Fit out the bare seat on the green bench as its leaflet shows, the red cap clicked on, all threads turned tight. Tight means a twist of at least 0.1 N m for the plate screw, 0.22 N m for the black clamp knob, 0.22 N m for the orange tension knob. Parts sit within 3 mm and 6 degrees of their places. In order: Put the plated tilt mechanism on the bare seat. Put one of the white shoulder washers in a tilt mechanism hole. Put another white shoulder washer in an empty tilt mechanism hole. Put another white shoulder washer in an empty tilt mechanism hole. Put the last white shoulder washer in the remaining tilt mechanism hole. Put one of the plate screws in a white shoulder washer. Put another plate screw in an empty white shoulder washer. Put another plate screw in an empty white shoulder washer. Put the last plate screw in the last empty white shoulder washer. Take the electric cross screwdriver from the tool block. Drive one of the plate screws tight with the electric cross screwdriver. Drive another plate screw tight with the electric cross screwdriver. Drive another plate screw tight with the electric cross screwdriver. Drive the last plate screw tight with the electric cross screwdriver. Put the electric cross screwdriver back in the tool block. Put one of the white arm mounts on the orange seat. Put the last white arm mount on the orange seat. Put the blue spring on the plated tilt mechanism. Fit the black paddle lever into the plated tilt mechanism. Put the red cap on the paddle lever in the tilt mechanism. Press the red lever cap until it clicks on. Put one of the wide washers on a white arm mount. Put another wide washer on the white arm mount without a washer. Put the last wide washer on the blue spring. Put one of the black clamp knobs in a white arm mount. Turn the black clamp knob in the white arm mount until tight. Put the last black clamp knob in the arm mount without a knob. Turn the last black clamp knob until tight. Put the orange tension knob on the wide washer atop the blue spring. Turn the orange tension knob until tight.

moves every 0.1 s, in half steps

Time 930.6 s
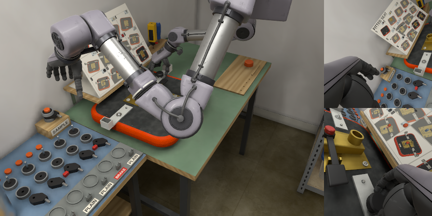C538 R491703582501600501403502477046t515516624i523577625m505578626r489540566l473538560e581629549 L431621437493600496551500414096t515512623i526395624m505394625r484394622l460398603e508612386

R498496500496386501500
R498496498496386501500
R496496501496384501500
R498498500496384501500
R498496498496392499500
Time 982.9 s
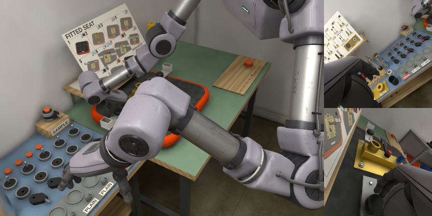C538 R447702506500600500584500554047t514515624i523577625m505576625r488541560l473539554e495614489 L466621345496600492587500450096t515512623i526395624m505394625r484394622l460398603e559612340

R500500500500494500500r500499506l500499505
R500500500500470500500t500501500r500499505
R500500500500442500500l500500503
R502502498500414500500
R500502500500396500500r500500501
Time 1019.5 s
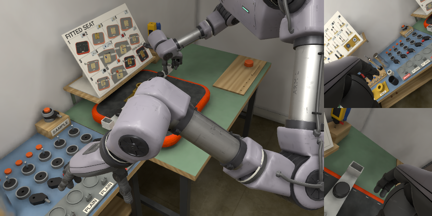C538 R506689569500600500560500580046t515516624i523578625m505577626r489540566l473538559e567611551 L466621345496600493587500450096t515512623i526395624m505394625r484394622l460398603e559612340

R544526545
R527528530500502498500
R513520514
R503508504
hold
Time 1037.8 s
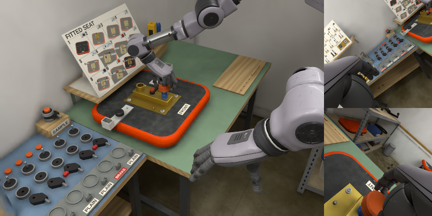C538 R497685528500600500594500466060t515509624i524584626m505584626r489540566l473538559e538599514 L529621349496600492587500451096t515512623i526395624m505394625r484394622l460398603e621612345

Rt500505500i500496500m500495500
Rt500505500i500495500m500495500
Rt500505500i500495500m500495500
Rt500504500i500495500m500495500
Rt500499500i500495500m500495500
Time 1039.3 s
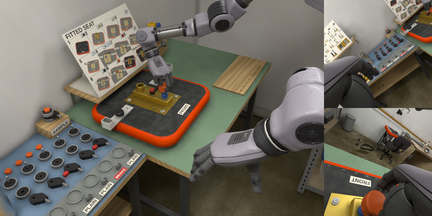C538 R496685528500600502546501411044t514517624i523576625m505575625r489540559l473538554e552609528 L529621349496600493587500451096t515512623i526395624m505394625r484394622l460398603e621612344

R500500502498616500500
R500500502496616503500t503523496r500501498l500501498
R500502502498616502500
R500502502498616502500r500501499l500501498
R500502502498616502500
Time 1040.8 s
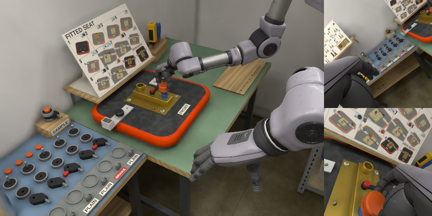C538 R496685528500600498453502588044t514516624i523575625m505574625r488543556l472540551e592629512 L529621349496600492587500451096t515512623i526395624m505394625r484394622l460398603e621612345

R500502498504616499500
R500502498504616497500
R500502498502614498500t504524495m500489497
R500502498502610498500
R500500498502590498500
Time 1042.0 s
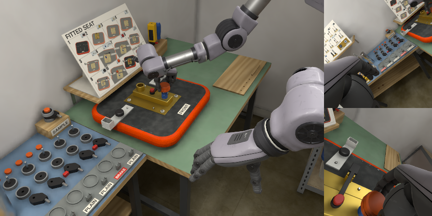C538 R497685528500600499569500573045t515515625i523576626m505575626r488543556l472540551e558616504 L529621349496600492587500451096t515512623i526395624m505394625r484394622l460398603e621612345

Rt499500500m500501500
Rt500499500i500501500
Rm500501499
Rt500499500i500501500m500501500
Rt500495500i501505500m500506500r500499501l500500501
Rt501493500i501507500m500508500r500498505l500499504
Rt501496500m500506500r500499505l501497506
Rt501499500r500499505l501498506
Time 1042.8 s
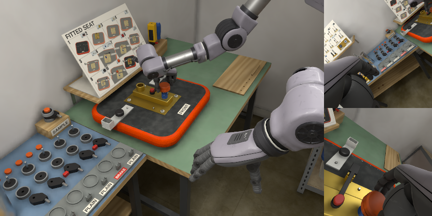C538 R497685528500600500569500573060t515508625i524583626m505584626r488541560l473539555e557616503 L529621349496600492587500451096t515512623i526395624m505394625r484394622l460398603e621612345

R500500500500484500500t500501500r500499505
R500500500500456500500r500499505l500500502
R502502500500426500500t500501500l500500502
R500502500500404502500
R500502500500392502500
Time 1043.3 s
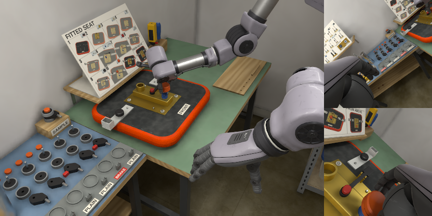C538 R496685528500600499526501597060t515509625i524584626m505584626r489540566l473538559e570623503 L529621349496600492587500451096t515512623i526395624m505394625r484394622l460398603e621612345

R502502502500386502500
R500500502500384502500
R500500502500386502500
R500500500500386502500
R500498502498386502500
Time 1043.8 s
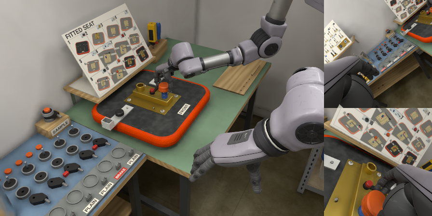C538 R497686528501600500429501571060t515509625i524584626m505584626r489540566l473538560e595630514 L529621349496600493587500451096t515512623i526395624m505394625r484394622l460398603e621612344

R498498500498384502500
R498498500498384502500
R498498500496388503500
R498498502496390501500
R498498500498390500500
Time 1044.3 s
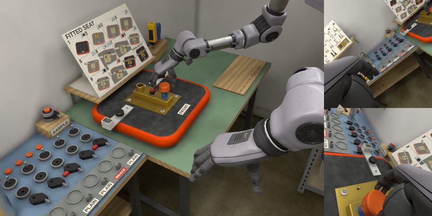C538 R497686528501600501404501474060t515509625i524584626m505584626r489540566l473538560e599624538 L529621349496600493587500451096t515512623i526395624m505394625r484394622l460398603e621612344

R498498500498390500500
R498496498496392499500
R498496500496386499500
R498496500496386499500
R500496498498386498500
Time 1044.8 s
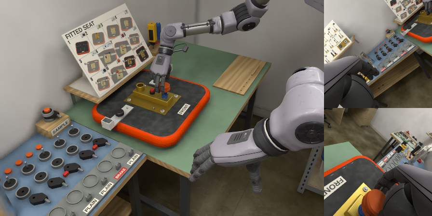C538 R496686528499600501472501404060t515509625i524584626m505584626r489540566l473538560e578617545 L529621349496600492587500451096t515512623i526395624m505394625r484394622l460398603e621612345

R499496496498384498500
R497496496499386496500
R500498498499386496500
R499496496500386498500
R501496496502394498500
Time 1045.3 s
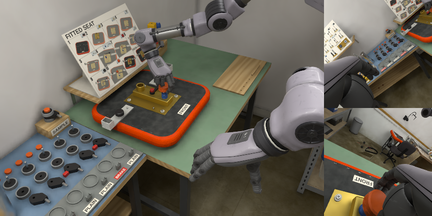C538 R496686528498600499571500430060t515509625i524584626m505584626r489540566l473538560e547606524 L529621349496600492587500451096t515512623i526395624m505394625r484394622l460398603e621612345

R501496496504418497500
R502496498504444497500
R502496500502474498500
hold
hold
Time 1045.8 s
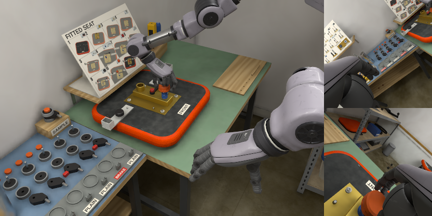C538 R496685528500600499594500466060t515509625i524584626m505584626r489540566l473538560e538599514 L529621349496600492587500451096t515512623i526395624m505394625r484394622l460398603e621612345

hold
R500500500t500503500i500497500m500496500
Rt500504500i500496500m500495500
Rt500505500i500495500m500495500
Rt500504500i500495500m500494500
Rt500504500i500495500m500494500
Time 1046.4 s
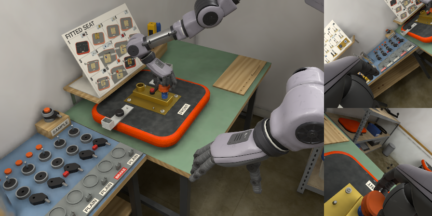C538 R497685528500600500594500466050t515514625i523579626m505578626r489540566l473538560e538598514 L529621349496600492587500451096t515512623i526395624m505394625r484394622l460398603e621612345

Rt500504500i500495500m500494500
Rt500499500i499495500m500499500
Rt500507499i500497499m500496498l500500499
Rt501517497i499493498m500492497r500500497l500500497
Rt502525495i499489498m500488496
R500500500500512500500r500500497
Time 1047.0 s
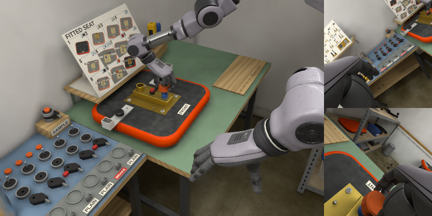C538 R497686528500600500594500465044t515516624i523576625m505575625r489540563l473538557e538598514 L529621349496600492587500451096t515512623i526395624m505394625r484394622l460398603e621612345

R500500500500536500500t501524495i499488498m500487496r500500497l500500498
R500500500500566500500t501523495l500500498
R498500500500594500500r500500497l500500498
R498502500500610500500t502523495r500501497l500500498
R498500502498614500500
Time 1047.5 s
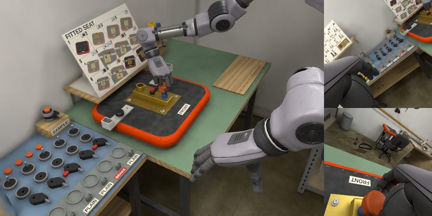C538 R496686528501600501544501410044t515517624i523576625m505575625r488541559l473538554e552609528 L529621349496600493587500451096t515512623i526395624m505394625r484394622l460398603e621612344

R498500502498614502500r500501497l500501498
R498500502498616502500
R500500502498616502500
R500502502498616502500r500501499l500501498
R500502502498614502500
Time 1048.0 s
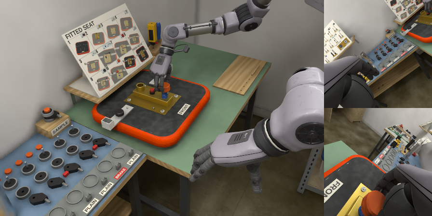C538 R496686528501600501444501417044t515517624i523576625m505575625r488542556l472539552e583618546 L529621349496600493587500451096t515512623i526395624m505394625r484394622l460398603e621612344

R500502502498614502500
R500502502500612502500
R500502502500610502500
R500502502502610502500
R500502502502612502500
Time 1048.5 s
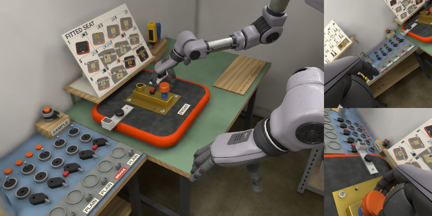C538 R496686528501600499400501506044t515517624i523576625m505575625r488543556l472540551e600626534 L529621349496600492587500451096t515512623i526395624m505394625r484394622l460398603e621612345

R500502500504616501500
R500502500504614501500
R500502500504614499500
R500502500502614500500
R500500500502614500500
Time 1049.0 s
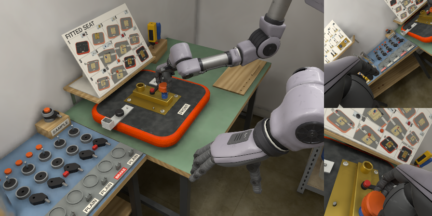C538 R496686528499600498456501590044t514516624i523575625m505575625r488543556l472540551e592629511 L529621349496600492587500451096t515512623i526395624m505394625r484394622l460398603e621612345

R502500500504616497500
R500502500504614497500
R500502500502612498500
R502500500502610498500
R502500498502588498500t504524495m500487497l500501500
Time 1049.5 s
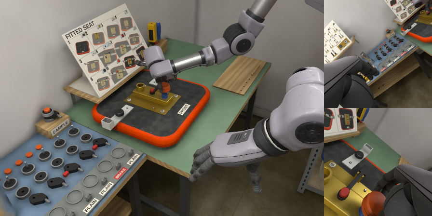C538 R496686528499600500554501584044t514516624i523575625m505575625r488543556l472540551e565621503 L529621349496600492587500451096t515512623i526395624m505394625r484394622l460398603e621612345

R502500498502558498500
R500500500500528498500
R500500500500510498500
hold
hold
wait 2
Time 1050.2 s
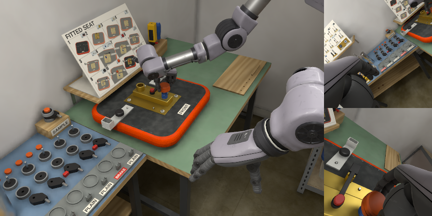C538 R497686528500600500569500573044t515516624i523575625m505575625r488543556l472541551e557616503 L529621349496600492587500451096t515512623i526395624m505394625r484394622l460398603e621612345

R500500498
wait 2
Rt502516498i499492499m500492498
Rt500504500i500498500m500498500
Rt500499500i500501500m500501500
hold
Rt500499500i500501500m500501500
hold
Rt500496500i500503500m500503500
Rt500494500i501507500m500508500r500499504l500498503
Rt500496500r500498506l501498505
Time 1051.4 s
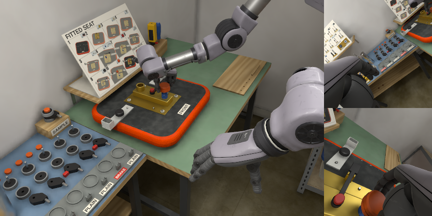C538 R497686528500600500569500573057t515510624i524582625m505582626r488542558l472539552e557616503 L529621349496600492587500451096t515512623i526395624m505394625r484394622l460398603e621612345

Ri500504500m500504500r500497507l501498506
Rr500499505l500499505
Rr500500504
R500500500500492500500l500500502
R500500500500468500500r500500502
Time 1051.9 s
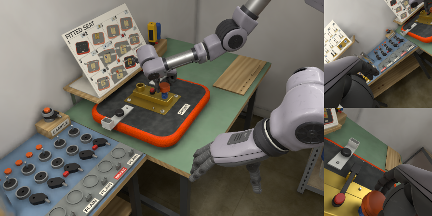C538 R496686528500600500565500576060t515509624i524584625m505585626r489540565l473538559e558617503 L529621349496600492587500451096t515512623i526395624m505394625r484394622l460398603e621612345

R500502500500440500500
R502504502500414500500
R500502500500394500500
R502500500500386500500
R500500502500384502500
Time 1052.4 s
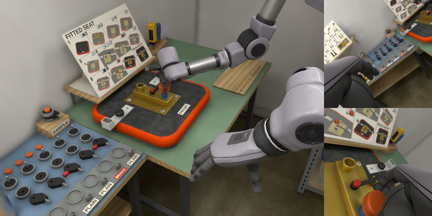C538 R496686527501600500482501598060t515509624i524584625m505584626r489540566l473538559e579627505 L529621349496600492587500451096t515512623i526395624m505394625r484394622l460398603e621612344

R500500502500386502500
R500500502498386502500
R500500500498384502500
R500498502498384502500
R498498500498388502500
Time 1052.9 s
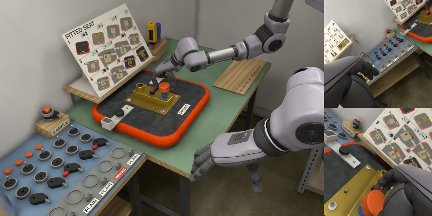C538 R497686528501600501406501533060t515509624i524584625m505584626r489540566l473538559e599629521 L529621349496600493587500451096t515512623i526395624m505394625r484394622l460398603e621612344

R498498500498386502500
R500498500496388501500
R498498500496390501500
R498498500496390501500
R498498500496390501500
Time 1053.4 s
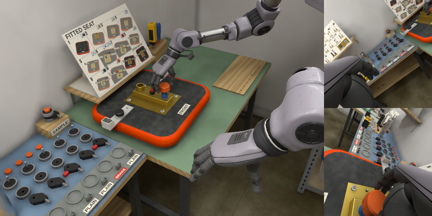C538 R497686528500600501423501436060t515509624i524584625m505584626r489540566l473538559e594621544 L529621349496600492587500451096t515512623i526395624m505394625r484394622l460398603e621612345

R498498500498390498500
R498496498498386498500
R498496498498384498500
R498496498498384498500
R500498498497384496500
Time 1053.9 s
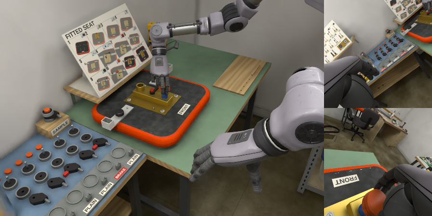C538 R496686528498600501518501402060t515509624i524584625m505584626r489540566l473538559e567615539 L529621349496600492587500451096t515512623i526395624m505394625r484394622l460398603e621612345

R500496498499386496500
R499496496502386498500
R501496496502390498500
R503496495501406496500
R502496498501434496500
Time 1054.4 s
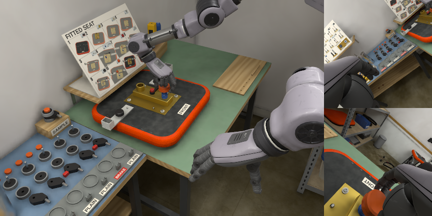C538 R496686527499600499590500456060t515509624i524584625m505584626r489540566l473538559e540600517 L529621349496600492587500451096t515512623i526395624m505394625r484394622l460398603e621612345

R502496500502462498500
hold
hold
hold
Rt500502500i500498500m500498500
Rt500505500i500495500m500495500
